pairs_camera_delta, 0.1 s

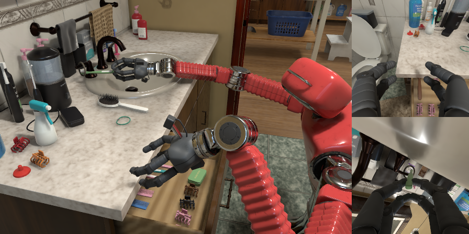R -271 -212 1303, -100 2 4, -1 86 -50, 6, tips 18 -12 147, 18 10 146, -18 5 145, -18 -4 145. L -71 114 695, -81 35 47, 27 -50 82, 62, tips 18 39 147, 18 -39 147, -18 -39 147, -18 39 147. Camera 1392, -1 -86 -52

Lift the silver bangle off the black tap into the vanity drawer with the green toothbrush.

R: position x=-10 y=+3 z=+2 rotation rx=+5.5 ry=-0.2 rz=-0.8 grip=-6 thumb thumb_x=+0 thumb_y=+31 thumb_z=-18 index index_x=+2 index_y=-44 index_z=-36 middle middle_x=+0 middle_y=-38 middle_z=-30 ring ring_x=+0 ring_y=+39 ring_z=-31 | L: position x=+0 y=+0 z=+0 grip=+1 thumb thumb_x=+0 thumb_y=+0 thumb_z=+0 index index_x=+0 index_y=+0 index_z=+0 middle middle_x=+0 middle_y=+0 middle_z=+0 ring ring_x=+0 ring_y=+0 ring_z=+0
